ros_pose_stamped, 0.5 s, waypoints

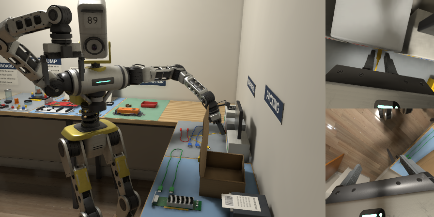R 369 -284 428, 0 0 -100, 0 100 0, 110. L 404 563 53, 33 28 -90, 65 -76 0, 26. Base. Camera 1325 -649 596, -74 62 -27, 64 77 1
right_pose: {position: {x: 0.3692, y: -0.2837, z: 0.4281}, orientation: {x: 0.001, y: 1.000, z: 0.000, w: 0.000}}
right_gripper: {position: 0.1100}
left_pose: {position: {x: 0.4043, y: 0.5631, z: 0.0531}, orientation: {x: -0.915, y: -0.335, z: -0.210, w: 0.077}}
left_gripper: {position: 0.0260}
base: {forward: 0.0000, left: 0.0000, turn_left: 0.000}

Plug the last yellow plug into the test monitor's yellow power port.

right_pose: {position: {x: 0.3693, y: -0.2836, z: 0.4281}, orientation: {x: 0.001, y: 1.000, z: 0.000, w: 0.000}}
left_pose: {position: {x: 0.4059, y: 0.5471, z: 0.0812}, orientation: {x: -0.933, y: -0.281, z: -0.215, w: 0.065}}
base: {forward: -0.0002, left: -0.0001, turn_left: 0.000}
